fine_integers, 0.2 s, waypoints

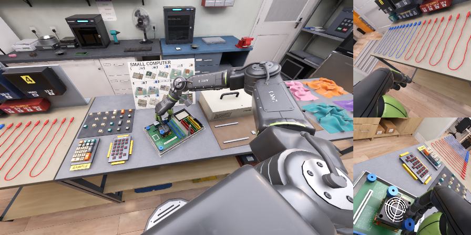R 488 -175 81, -1 0 -100, 7 100 0, 13, tips 15 29 124, 24 58 127, 6 57 125, -10 43 56, -22 42 51. L 349 470 219, 0 0 -100, -82 -57 1, 96, tips 15 12 123, 21 -106 124, 4 -106 125, -13 -107 122, -28 -104 102. Base. Head -28 48. Camera 93 -36 574, 59 -32 -74, -47 -88 0
48848,-17478,8096,-1026,-31318,12,1339,1549,2877,12449,2423,5770,12675,601,5662,12511,-1012,4264,5588,-2200,4154,5063,34901,47010,21916,27764,-14587,-35,9600,1505,1198,12309,2109,-10565,12424,400,-10619,12530,-1252,-10690,12154,-2812,-10437,10222,0,0,0,-4900,8366

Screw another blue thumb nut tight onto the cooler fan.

48760,-17517,8105,1864,-31320,61,1529,1551,2675,12446,2423,5980,12677,663,5861,12507,-1060,4214,5638,-2124,4069,5128,34876,46977,21937,27762,-14588,-33,9600,1501,1195,12310,2112,-10563,12425,400,-10617,12531,-1257,-10691,12154,-2816,-10435,10223,2,12,1,-4895,8366
